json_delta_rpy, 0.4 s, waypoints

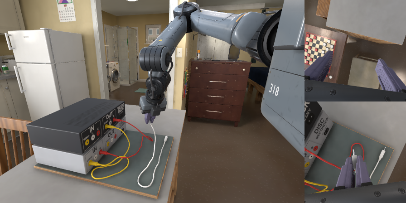R 405 -337 141, 28 -39 -88, -81 -59 0, 10. L 511 403 404, 25 -23 -94, -97 -7 -23, 94. Base. Camera 228 250 428, 25 -91 -32, -96 -27 0

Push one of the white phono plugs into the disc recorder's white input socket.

{"right": {"position": {"x": 32.1, "y": 69.6, "z": 18.8}, "rotation": {"roll": -0.2, "pitch": 0.0, "yaw": 20.9}, "grip": 0.00}, "left": {"position": {"x": 0.0, "y": 0.0, "z": 0.2}}}
